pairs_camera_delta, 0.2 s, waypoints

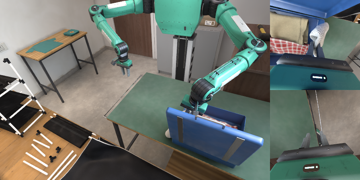R -67 -120 1224, 12 75 65, -83 -29 48, 35. L 275 135 853, -7 67 74, -86 -42 30, 11. Base. Camera 1610, -11 -75 -65

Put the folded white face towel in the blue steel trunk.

R: position x=+0 y=+0 z=+0 rotation rx=-0.3 ry=-0.4 rz=-0.6 | L: position x=+23 y=+13 z=-4 rotation rx=-0.6 ry=+0.6 rz=-0.6 grip=-5 | base forward=+0 left=+0 turn_left=+0.0
